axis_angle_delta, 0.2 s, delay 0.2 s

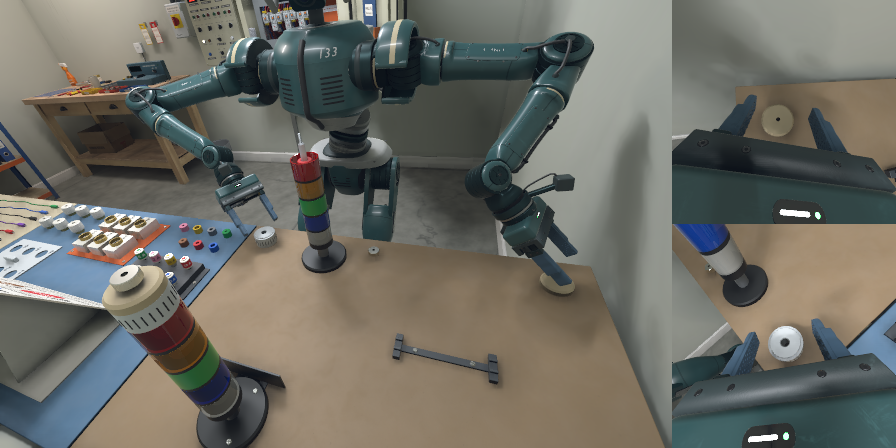R 379 -74 65, 37 65 -66, 87 -50 -1, 74. L 352 582 61, 19 72 -67, 97 -25 0, 74. Base. Camera 857 391 500, -71 -37 -60, -37 92 -13

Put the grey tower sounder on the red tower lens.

right position: -0.3 0.1 -1.3; rotation: -0.02 0.72 0.70 0.1
left position: 0.0 0.0 0.0
base: 0.0 0.0 0.0
